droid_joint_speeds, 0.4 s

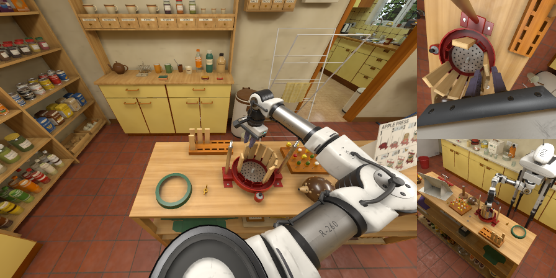R joints 73 97 -86 101 -83 93 -92, 713 -190 196, 0 0 -100, 86 51 1, 24. Torso joints 671. Base. Head 0 44. Camera 252 0 666, 72 0 -69, 0 -100 0

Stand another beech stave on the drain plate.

[-0.48, 0.10, 0.00, -0.32, 0.09, 0.04, 0.55, 0.76, 0.000, 0.000, 0.000, 0.000, 0.00, 0.00]
